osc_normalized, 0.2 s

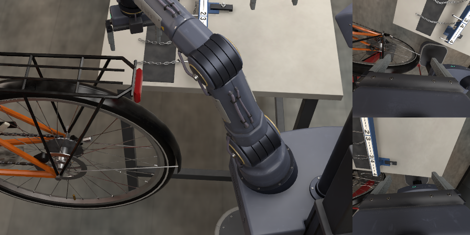R 440 67 254, 0 0 -100, 0 -100 0, 110. L 346 466 259, 0 0 -100, 7 -100 0, 110. Camera -696 539 1418, 56 -10 -82, -16 -99 1

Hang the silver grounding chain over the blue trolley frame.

[0.000, 0.000, 0.000, 0.000, 0.000, 0.000, -1.00, 0.105, 0.001, -0.119, 0.006, -0.008, 0.226, -0.27]
